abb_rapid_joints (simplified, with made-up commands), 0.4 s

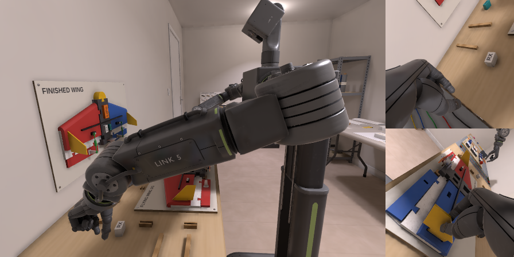R joints 54 85 -81 115 118 -47 -82, 367 -286 83, 10 6 -99, 3 100 6, 0, tips 13 33 105, 14 45 106, 6 37 56, -8 35 49, -18 34 45. L joints 96 77 -117 87 110 -35 -27, 522 441 120, 0 0 -100, -91 42 0, 6, tips 13 -26 105, 13 -52 105, 6 -37 62, -8 -34 55, -18 -32 50. Torso joints 790. Base. Camera 286 770 426, 8 -97 -23, -100 -8 -3
T_ROB_R: MoveAbsJ [54.2,85.1,-80.7,114.9,118.2,-46.6,-81.6], v10, fine, tool0;
T_ROB_R: g_MoveTo 0.0;
T_ROB_R: Set_thumb [13.0,33.3,104.8];
T_ROB_R: Set_index [13.6,45.3,105.9];
T_ROB_R: Set_middle [5.7,37.3,55.9];
T_ROB_R: Set_ring [-8.1,35.0,49.2];
T_ROB_R: Set_little [-18.2,33.9,44.9];
T_ROB_L: MoveAbsJ [96.4,77.4,-116.8,86.7,109.8,-35.1,-27.3], v10, fine, tool0;
T_ROB_L: g_MoveTo 5.5;
T_ROB_L: Set_thumb [12.7,-26.3,104.7];
T_ROB_L: Set_index [13.3,-52.4,105.4];
T_ROB_L: Set_middle [5.5,-36.6,61.9];
T_ROB_L: Set_ring [-8.2,-34.1,55.5];
T_ROB_L: Set_little [-18.1,-32.4,49.6];
Set_torso [790.4];
Set_base [0.0,0.0,0.0];

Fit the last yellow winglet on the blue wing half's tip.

T_ROB_R: MoveAbsJ [54.1,84.2,-80.7,114.0,118.5,-47.8,-81.1], v10, fine, tool0;
T_ROB_R: g_MoveTo 0.3;
T_ROB_R: Set_thumb [14.6,41.8,102.0];
T_ROB_R: Set_index [15.5,36.8,103.1];
T_ROB_R: Set_middle [5.7,36.8,56.6];
T_ROB_R: Set_ring [-8.1,34.6,49.4];
T_ROB_R: Set_little [-18.0,33.9,44.8];
T_ROB_L: g_MoveTo 5.9;
T_ROB_L: Set_thumb [12.0,-26.0,104.7];
T_ROB_L: Set_index [13.2,-53.1,105.8];
T_ROB_L: Set_middle [5.5,-36.6,62.0];
T_ROB_L: Set_little [-17.1,-32.0,49.0];
Set_base [0.0,0.1,0.0];
